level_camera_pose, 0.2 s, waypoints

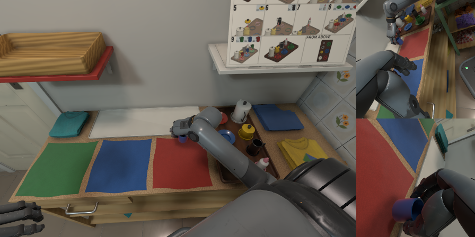R 21 584 424, 10 91 40, -99 6 11, 39, tips 16 17 123, 26 73 125, 6 71 124, -13 42 56. L -370 422 21, 0 100 0, -79 0 -61, 96, tips 17 13 122, 29 -106 123, 6 -107 125, -18 -107 121. Base. Head -28 48. Camera 660, 0 74 67, 100 0 0
R505646356510591540401506511039t500500500i500500500m500500500r500500500 L407605255500600500421500439096t500500500i500500500m500500500r500500500 B500500500 E500500

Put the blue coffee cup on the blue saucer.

R508646353522591535408507539024t502515497i499491498m500493498r500500501 E501500
